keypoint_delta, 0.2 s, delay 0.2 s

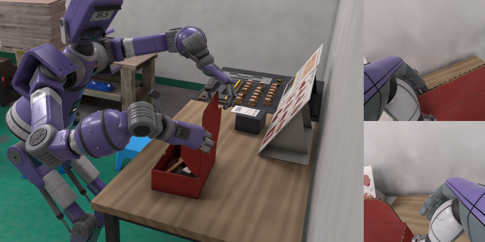R 62 525 981, 23 63 74, 95 2 -32, 35, tips 15 22 124, 21 72 125, 4 72 125, -13 73 122. L 139 503 1188, -4 96 -29, -94 6 34, 36, tips 15 -21 124, 21 -72 125, 4 -72 125, -12 -73 122. Base. Camera 764, 2 43 90, 100 -4 0

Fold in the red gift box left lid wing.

R508439526493549451501539450t499500500i500500500r500501500 L530509579475489476505487467t500508500i500492500m500492500r500492500 B500500500
